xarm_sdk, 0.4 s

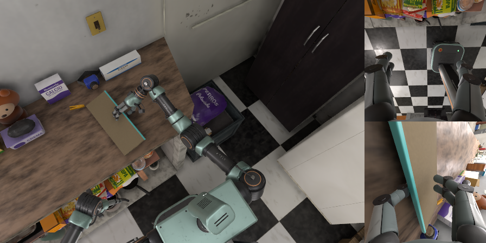R 664 73 971, -6 77 -63, -5 63 77, 39, tips 0 -31 145, 12 25 147, -12 25 147. L 316 326 917, 0 0 -100, 0 -100 0, 126, tips 0 75 145, 12 -74 147, -12 -74 147. Camera 88 132 2113, 32 -25 -91, -51 -86 5
right.set_servo_cartesian([664.1, 72.8, 970.5, 129.3, 0.0, -175.4])
right.set_gripper_position(262)
right.move_thumb(0.0, -31.3, 145.0)
right.move_index(11.5, 24.6, 146.7)
right.move_middle(-11.5, 24.7, 146.8)
left.set_servo_cartesian([315.6, 325.8, 917.1, 180.0, 0.1, 0.0])
left.set_gripper_position(850)
left.move_thumb(0.0, 75.1, 145.4)
left.move_index(11.5, -74.1, 146.5)
left.move_middle(-11.5, -74.1, 146.5)

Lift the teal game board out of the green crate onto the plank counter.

right.set_servo_cartesian([663.8, 75.5, 972.2, 131.8, -0.1, -175.4])
right.set_gripper_position(395)
right.move_thumb(0.0, -42.1, 144.6)
right.move_index(11.5, 34.9, 146.9)
right.move_middle(-11.5, 34.3, 146.9)
left.set_servo_cartesian([315.5, 325.8, 917.1, 180.0, 0.1, -0.1])
